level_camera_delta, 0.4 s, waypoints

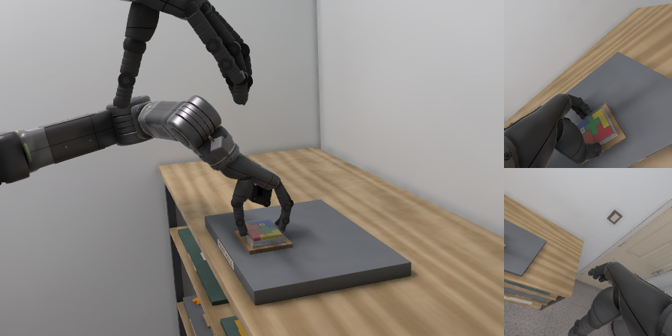R -75 61 572, 0 100 0, 100 0 4, 96, tips 15 -12 123, 21 106 124, 4 106 125, -13 107 122, -28 104 102. L -2 347 960, 0 100 0, -96 0 -28, 53, tips 15 -12 124, 24 -80 125, 6 -80 125, -10 -43 56, -22 -42 51. Camera 401, -1 24 97, 100 6 0

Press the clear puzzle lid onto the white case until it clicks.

R500500500500500500500 L500504500500500500485t501481498i499510499m500509498r500500500l501501501
